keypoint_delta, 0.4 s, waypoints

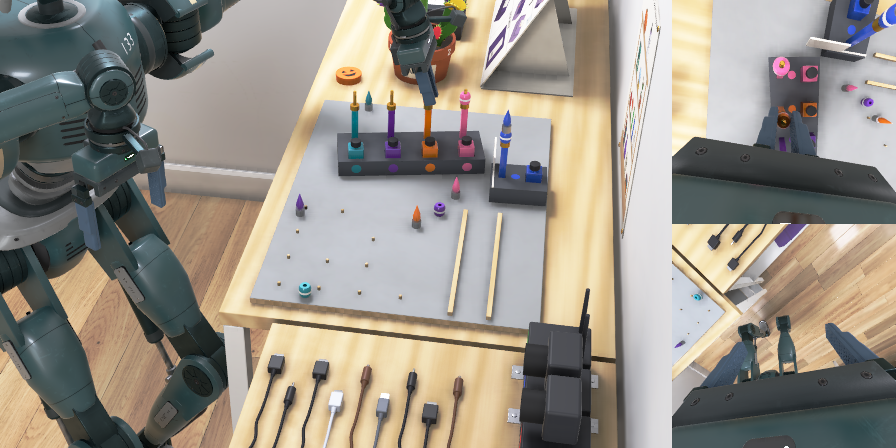R -288 878 1211, 0 100 0, -60 0 -80, 110. L 165 1031 1801, 28 96 -7, -22 0 -97, 18. Base. Camera 1967, 0 59 81, 100 1 0

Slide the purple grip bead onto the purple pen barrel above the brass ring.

L500500500497500486503500514 B500500500
